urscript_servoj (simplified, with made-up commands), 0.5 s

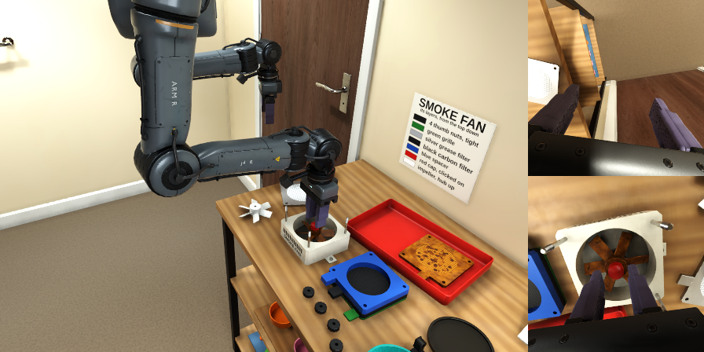R joints -14 5 -26 100 13 -85 -7, 310 -123 882, 0 0 -100, -34 94 0, 33. L joints -31 -8 14 129 5 -97 -21, 240 314 991, 0 0 -100, 0 100 0, 94. Torso joints 727. Base. Camera 89 -836 1482, 10 84 -54, 99 -12 0
right: servoj([-0.2472, 0.0958, -0.4483, 1.7451, 0.2307, -1.4783, -0.1176])
right: rq_move(166)
left: servoj([-0.5366, -0.1342, 0.2441, 2.2502, 0.0930, -1.6996, -0.3696])
left: rq_move(0)
set_torso([0.727])
set_base([0.000, 0.000, 0.0000])

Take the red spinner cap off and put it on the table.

right: servoj([-0.2425, 0.0739, -0.4282, 1.6713, 0.2167, -1.4147, -0.1272])
set_base([0.000, 0.000, -0.0001])
